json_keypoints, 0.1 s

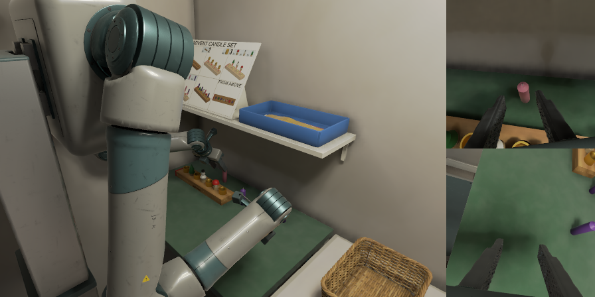R 336 -213 97, 18 47 -87, 98 1 21, 59. L 611 214 95, 62 17 -77, 26 -97 0, 50. Base. Camera -149 -649 705, 61 68 -41, 74 -67 0
{"right": {"points": [314.6, -269.1, 200.7, 297.5, -213.2, 88.7, 374.7, -212.7, 104.9]}, "left": {"points": [537.1, 193.7, 187.1, 620.4, 180.0, 94.9, 602.1, 248.0, 95.1]}, "base": [0.0, 0.0, 0.000]}

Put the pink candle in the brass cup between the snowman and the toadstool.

{"right": {"points": [314.7, -269.2, 200.5, 297.5, -213.2, 88.6, 374.7, -212.7, 104.8]}, "left": {"points": [559.1, 201.1, 170.3, 639.0, 180.5, 76.2, 625.4, 249.6, 76.0]}, "base": [-0.1, 0.0, 0.000]}
